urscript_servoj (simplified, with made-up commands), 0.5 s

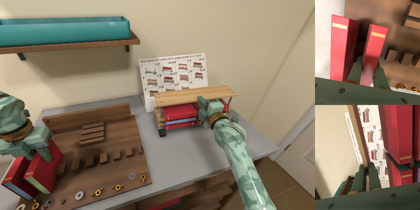R joints 38 -1 -24 85 29 -27 -93, 680 -2 171, 86 51 0, 1 0 -100, 7. L joints 104 108 -101 130 -128 106 23, 278 464 102, -2 0 -100, 57 -82 -1, 22. Torso joints 311. Base. Head 18 37. Camera 159 27 511, 76 24 -60, 31 -95 0
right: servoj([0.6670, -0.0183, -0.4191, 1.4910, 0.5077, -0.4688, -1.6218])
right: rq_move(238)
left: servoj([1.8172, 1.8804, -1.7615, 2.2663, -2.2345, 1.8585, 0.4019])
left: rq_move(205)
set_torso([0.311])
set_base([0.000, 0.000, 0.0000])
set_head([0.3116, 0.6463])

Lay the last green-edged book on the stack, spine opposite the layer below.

right: servoj([0.6633, -0.0165, -0.4208, 1.4852, 0.5086, -0.4733, -1.6181])
right: rq_move(255)
left: servoj([1.8146, 1.8813, -1.7050, 2.2708, -2.2286, 1.9164, 0.3736])
left: rq_move(255)
set_head([0.3142, 0.6464])
